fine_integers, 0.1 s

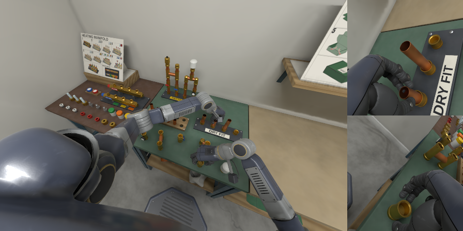R 330 -32 836, 0 0 -100, -14 99 0, 40, tips 15 19 124, 24 75 125, 6 75 125, -10 40 66, -21 39 59. L 591 -51 869, 1 -1 -100, -70 71 -2, 13, tips 16 -34 123, 24 -61 125, 6 -63 125, -10 -42 56, -22 -41 51. Base. Head 22 51. Camera 105 28 1445, 59 24 -77, 37 -93 0
32966,-3195,83599,2182,-31334,-20,4039,1470,1931,12391,2387,7476,12524,604,7463,12502,-982,4024,6569,-2147,3895,5949,59133,-5097,86880,-11885,28983,-261,1322,1556,-3350,12337,2444,-6086,12467,551,-6258,12473,-971,-4221,5589,-2198,-4136,5099,0,0,0,3809,8842

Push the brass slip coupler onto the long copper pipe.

32955,-3200,83604,2184,-31329,-23,4037,1480,1911,12392,2384,7482,12521,601,7469,12498,-985,4030,6506,-2126,3891,5954,59112,-5059,86735,-11895,28983,-264,0,1726,-4949,11723,2275,-5262,12186,630,-5460,12125,-984,-4164,5601,-2165,-4138,5094,-3,8,-2,3801,8841
